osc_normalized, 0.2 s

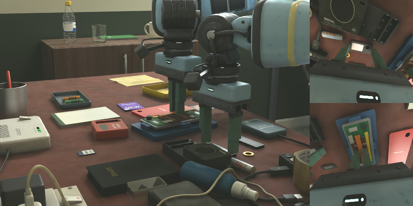R 560 22 50, 0 0 -100, 19 -98 0, 11. L 551 189 23, -1 1 -100, 19 -98 -1, 66. Camera 954 828 300, -37 -89 -26, -92 39 0

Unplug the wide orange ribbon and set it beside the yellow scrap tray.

[-0.066, -0.120, 0.052, 0.000, 0.000, 0.000, 0.86, 0.021, -0.053, 0.097, 0.002, -0.013, -0.001, 0.40]
